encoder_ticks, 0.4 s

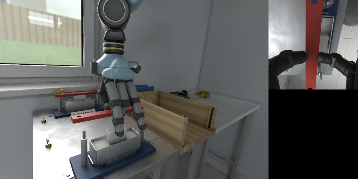R joints 25 42 38 119 -42 36 -117, 606 65 983, -4 2 -100, -94 34 5, 20, tips 0 -26 157, 30 106 172, 0 18 160, -30 95 177. Torso joints 631. Camera 345 354 1147, 53 -82 -21, -83 -56 7
2332,2525,2486,3405,1567,2458,716,20,0,-26,157,30,106,172,0,18,160,-30,95,177,631

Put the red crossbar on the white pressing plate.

2332,2518,2487,3417,1568,2452,721,6,0,-18,155,30,108,170,0,5,153,-30,95,177,632
